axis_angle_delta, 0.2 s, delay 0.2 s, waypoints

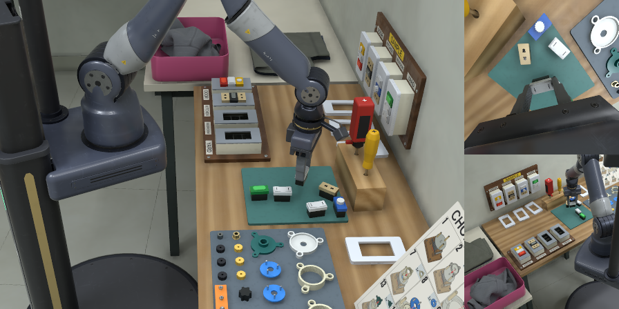R 422 -300 88, 0 0 -100, -75 -66 0, 43. Base. Camera -271 -1237 943, 38 72 -58, 89 -46 2

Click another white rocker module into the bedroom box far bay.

position: 0.6 11.3 1.5; rotation: 0.01 0.00 1.00 4.0; gripper: 3.3
base: 0.0 -0.1 0.0
